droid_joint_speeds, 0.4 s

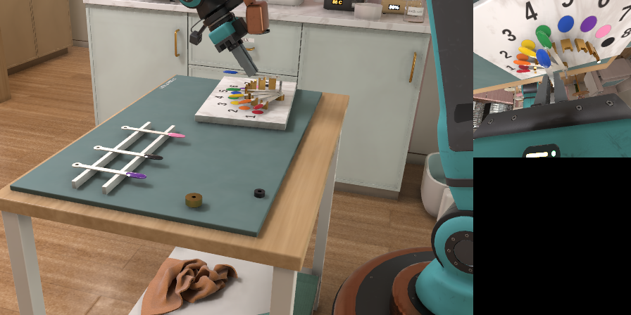R joints 20 13 104 -13 98 159, 577 -243 823, -60 -3 -80, 5 -100 0, 9. Camera 254 881 1138, 27 -87 -42, -95 -31 4

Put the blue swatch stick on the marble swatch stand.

[0.04, 0.01, 0.00, 0.04, 0.00, 0.05, 0.94]
